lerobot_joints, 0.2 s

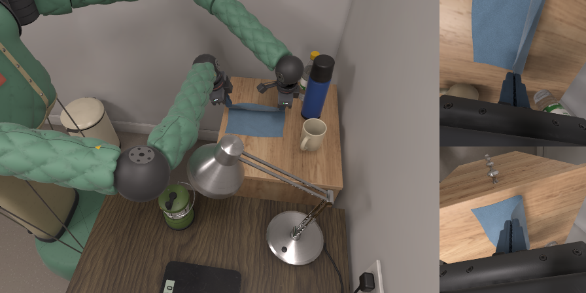R joints 82 4 -103 92 61 -66 96, 716 284 847, 30 19 -93, -4 98 19, 2. L joints 82 37 -98 78 78 -83 46, 915 291 846, -1 19 -98, -4 98 19, 2. Torso joints 701. Camera 863 -567 1736, -13 58 -80, 99 16 -5
{"right_j1.pos": 82.2, "right_j2.pos": 3.9, "right_j3.pos": -103.2, "right_j4.pos": 92.2, "right_j5.pos": 61.5, "right_j6.pos": -66.5, "right_j7.pos": 95.9, "right_grip.pos": 2, "left_j1.pos": 82.0, "left_j2.pos": 37.4, "left_j3.pos": -97.9, "left_j4.pos": 77.9, "left_j5.pos": 77.9, "left_j6.pos": -83.4, "left_j7.pos": 45.5, "left_grip.pos": 2, "t1.pos": 701.5}

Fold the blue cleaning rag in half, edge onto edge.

{"right_j1.pos": 80.7, "right_j2.pos": 8.3, "right_j3.pos": -103.5, "right_j4.pos": 95.4, "right_j5.pos": 58.6, "right_j6.pos": -62.6, "right_j7.pos": 96.7, "right_grip.pos": 0, "left_j1.pos": 81.7, "left_j2.pos": 33.8, "left_j3.pos": -99.5, "left_j4.pos": 76.7, "left_j5.pos": 75.8, "left_j6.pos": -84.9, "left_j7.pos": 48.5, "left_grip.pos": 1, "t1.pos": 700.6}
